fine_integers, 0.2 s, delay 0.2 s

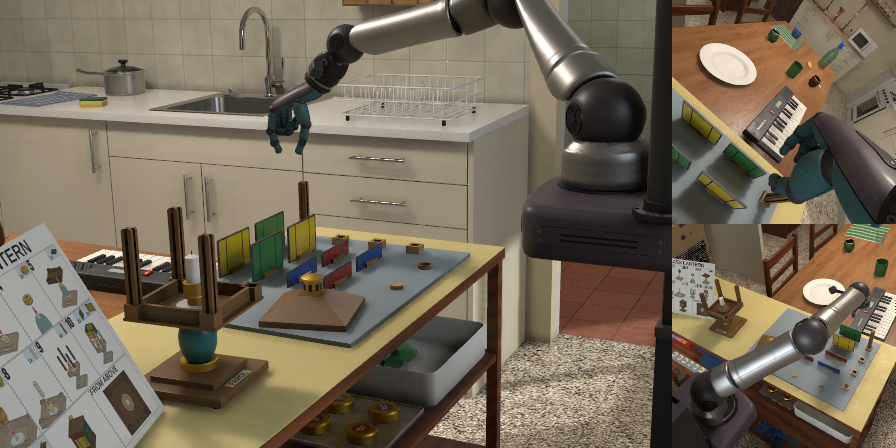R 733 -196 1088, 3 1 -100, 98 17 4, 15, tips 15 26 125, 15 68 125, 7 43 74, -10 40 66, -21 39 60. Base. Camera -282 1546 1460, 45 -86 -26, -89 -46 -3
73261,-19571,108807,20094,23914,509,1507,1480,2568,12461,1528,6817,12541,664,4332,7369,-977,4001,6626,-2102,3932,5987,0,0,0

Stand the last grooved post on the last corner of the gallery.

75131,-27876,102278,21921,22144,328,1466,1484,2516,12460,1536,6864,12537,656,4274,7317,-981,3991,6622,-2167,3943,5940,1,4,0
